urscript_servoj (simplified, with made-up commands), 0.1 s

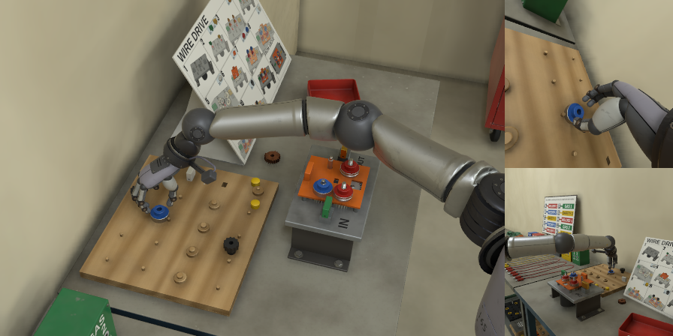R joints 97 57 67 48 -61 -45 -25, 618 -439 56, 0 0 -100, 99 12 0, 33, tips 13 17 104, 20 62 105, 5 62 105, -8 34 55. Torso joints 693. Base. Camera 553 514 1075, -9 -71 -70, -99 12 1
servoj([1.6913, 0.9969, 1.1778, 0.8401, -1.0602, -0.7930, -0.4423])
rq_move(152)
set_thumb([0.013, 0.017, 0.104])
set_index([0.020, 0.062, 0.105])
set_middle([0.005, 0.062, 0.105])
set_ring([-0.008, 0.034, 0.055])
set_torso([0.693])
set_base([0.000, 0.000, 0.0000])

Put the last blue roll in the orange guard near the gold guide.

servoj([1.6640, 0.9952, 1.1773, 0.8365, -1.0445, -0.7676, -0.4560])
rq_move(170)
set_thumb([0.013, 0.019, 0.104])
set_index([0.020, 0.061, 0.105])
set_middle([0.005, 0.060, 0.105])
set_ring([-0.008, 0.034, 0.056])
set_base([0.000, 0.000, -0.0003])
